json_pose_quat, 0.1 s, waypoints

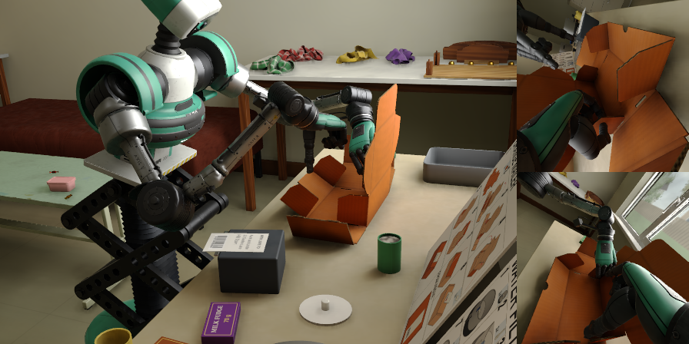R 524 -42 882, 7 21 -97, 37 90 22, 72, tips 15 -12 123, 15 106 124, 6 43 74, -10 40 66, -22 39 59. L 601 104 785, 46 -3 -89, 5 100 -1, 0, tips 18 -37 106, 20 -51 107, 6 -45 62, -10 -43 56, -22 -42 51. Base. Camera 911 -1264 1311, -39 85 -34, 92 40 -6
{"right": {"position": [0.524, -0.042, 0.882], "rotation": [0.014, 0.190, 0.975, 0.111], "gripper": 0.072, "thumb": [0.015, -0.012, 0.123], "index": [0.015, 0.106, 0.124], "middle": [0.006, 0.043, 0.074], "ring": [-0.010, 0.040, 0.066], "little": [-0.022, 0.039, 0.059]}, "left": {"position": [0.601, 0.104, 0.785], "rotation": [0.238, 0.023, 0.971, -0.010], "gripper": 0.000, "thumb": [0.018, -0.037, 0.106], "index": [0.020, -0.051, 0.107], "middle": [0.006, -0.045, 0.062], "ring": [-0.010, -0.043, 0.056], "little": [-0.022, -0.042, 0.051]}, "base": [0.000, 0.000, 0.000]}

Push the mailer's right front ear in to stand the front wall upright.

{"right": {"position": [0.510, -0.060, 0.882], "rotation": [0.018, 0.154, 0.972, 0.179], "gripper": 0.071, "index": [0.015, 0.105, 0.124], "little": [-0.021, 0.040, 0.060]}, "left": {"position": [0.602, 0.106, 0.781], "rotation": [0.239, 0.025, 0.971, -0.011], "thumb": [0.019, -0.046, 0.102], "index": [0.021, -0.042, 0.102], "ring": [-0.011, -0.043, 0.056], "little": [-0.021, -0.041, 0.052]}}
